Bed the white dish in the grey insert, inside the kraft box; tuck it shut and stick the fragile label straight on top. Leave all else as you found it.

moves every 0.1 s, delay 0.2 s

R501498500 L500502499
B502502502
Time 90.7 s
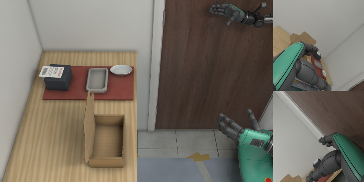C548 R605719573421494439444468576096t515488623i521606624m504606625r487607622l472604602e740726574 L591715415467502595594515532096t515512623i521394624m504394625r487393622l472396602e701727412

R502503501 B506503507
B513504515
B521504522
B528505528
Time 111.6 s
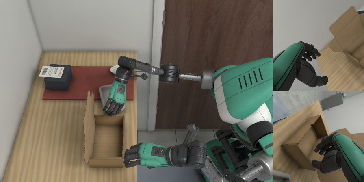C548 R476771468451587491514497401025t515527624i521567626m504568625r488567622l472568609e548781533 L506731378464593509589537475060t515491624i521416626m504415625r488415622l472414609e593764373

R505523526502494498500
R503526513501497499500
R502523505
R502514501
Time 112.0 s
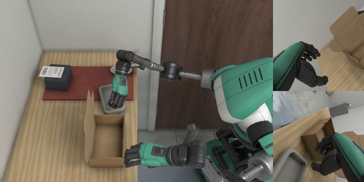C548 R478778482455588488526500403031t515524624i521570626m504570625r488571622l473573609e550785541 L506731378464593509589537475060t515491624i521416626m504415625r488415622l472414609e593764373

hold
R502501501
hold
hold
hold
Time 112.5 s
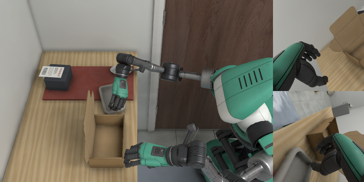C548 R478782483455588488527500404031t515524624i521570626m504570625r488571622l473573609e551789543 L506730378464593509589537475060t515491624i521416626m504415625r488415622l472414609e593764373

hold
R502500502
hold
hold
hold
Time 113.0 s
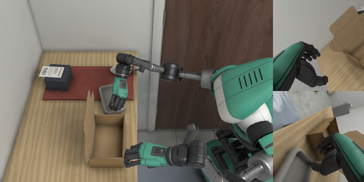C548 R478783483455588488527500404031t515524624i521570626m504570625r488571622l473573609e551789543 L506731378464593509589537475060t515491624i521416626m504415625r488415622l472414609e593764373

R502508500t500503500i500496500m500497500r500497500l500498500
R502515500499499500500t500505500i500494500m500495500r500495500l500496500
R502523500499498500500t500505500i500493500
R501525501t500505500i500493500m500495500r500495500l500496500e500508497
R501522501t500504500i500493499m500495500r500495500l500495500
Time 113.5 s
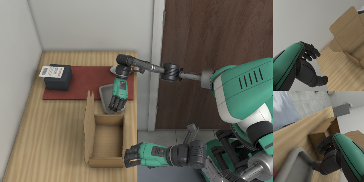C548 R478784483455588488527500404029t515525624i521568626m504569625r488569622l473572609e551790544 L506730378464593509589538475060t515491624i521416626m504415625r488415622l472414609e593764373

R502515501t500504500i500493499m500495500r500495500l500495500
R502508500t500504500i500494500m500495500r500495500l500495500
R502503501t500504500m500495500r500495500l500495500
Rt500502500i499501500m500495500r500495500l500494500
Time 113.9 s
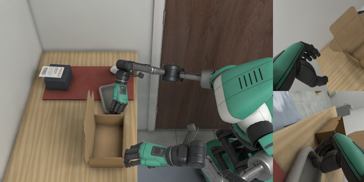C548 R478794483455588486528500404014t515531624i521558625m504561625r488562622l473565610e553794547 L506730378464593509589537475060t515491624i521416626m504415625r488415622l472414609e593764373

Rt500499500m500494500r500495500l500494500
Rt501508498i499493498m501498499r500493500l500492500
Rt502516495i500489497m501497498
Rt503522492i500487496m501496497
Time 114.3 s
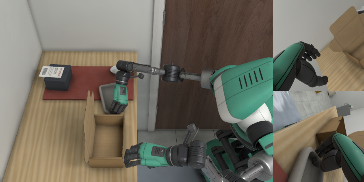C548 R478794483455588486528500404010t514532625i521558626m503557626r488556622l473559610e553795547 L506731378464593509589537475060t515491624i521416626m504415625r488415622l472414609e593764373

Rm500495497r500497499
Ri499488495m500494497r500496498l500498500
R501496501i498487495
R501488501500502500500r501496498
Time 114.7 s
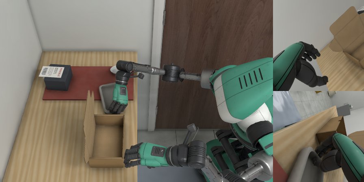C548 R478794483455588486528500404007t515534624i522555626m504557625r487552622l473553610e553795547 L506731378464593509589537475060t515491624i521416626m504415625r488415622l472414609e593764373

R501475500499505500500
R500464497499507501500r500500501
R498457491498509501500
R496455484497511502500
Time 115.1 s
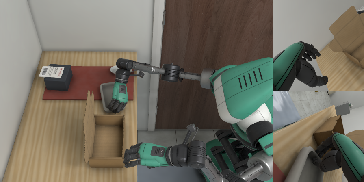C548 R477790483455588488525500403007t515534624i521556626m504557625r488549620l473551610e552792546 L506731378464593509589537475060t515491624i521416626m504415625r488415622l472414609e593764373

R496460473497511502500
R497470463497509502500
R499483452498507501500
R500494445498505500500
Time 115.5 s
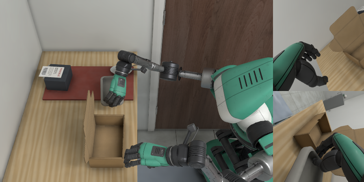C548 R475774478452587491514497401007t515534624i521556626m504557625r488548621l473551610e549783539 L506731378464593509589537475060t515491624i521416626m504415625r488415622l472414609e593764373

R501501441499503500500
R502503439499502500500
R503504439499502500500
R503503439498503500500
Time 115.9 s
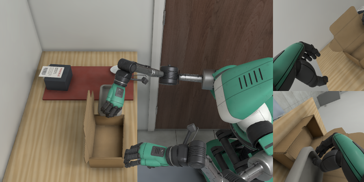C548 R474768458452587493505494400007t515534624i521556626m504557625r488548621l473551610e547777524 L506731378464593509589537475060t515491624i521416626m504415625r488415622l472414609e593764373

R503504446
R504504457499502501500
R504503473
R504502489
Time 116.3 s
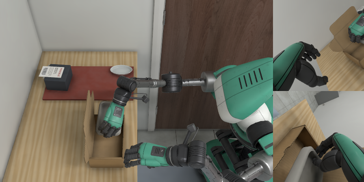C548 R473768431452588494501493400007t515534624i521556626m504557625r488548621l473551610e549771506 L506731378464593509589537475060t515491624i521416626m504415625r488415622l472414609e593764373

hold
hold
Ri499485494
R505503503
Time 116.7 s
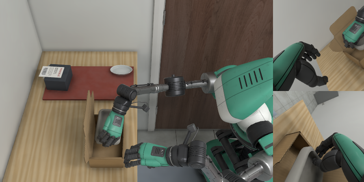C548 R473769423452587494500493400007t515534624i521556626m504557625r488548621l473551610e552768499 L506731378464593509589537475060t515491624i521416626m504415625r488415622l472414609e593764373

R505508502499500500500
R504516501497500500500
R503526500496500500500e497516502
R502532499494500500500e495522504
